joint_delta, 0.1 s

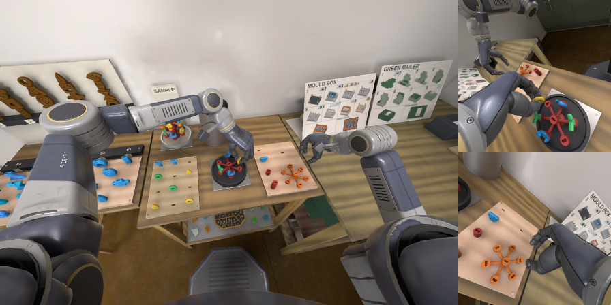R joints 82 52 -70 113 53 -82 7, 452 -329 113, 0 0 -100, 99 13 0, 33, tips 14 23 125, 24 70 126, 7 71 125, -10 40 66, -22 39 60. L joints 14 91 -97 72 127 -65 -65, 446 -64 124, -1 0 -100, 42 91 -1, 4, tips 15 -38 124, 24 -55 125, 7 -58 124, -10 -43 56, -22 -42 51. Torso joints 637. Base. Head -3 52. Camera 109 -7 591, 62 -3 -79, -5 -100 0

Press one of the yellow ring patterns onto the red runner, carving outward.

R500499499501499500500499t500500500i500500500m500500500r500500500l500500500 L497473486503473534509496t501489496i498506497m500505498r500500500l500500500 B500500500
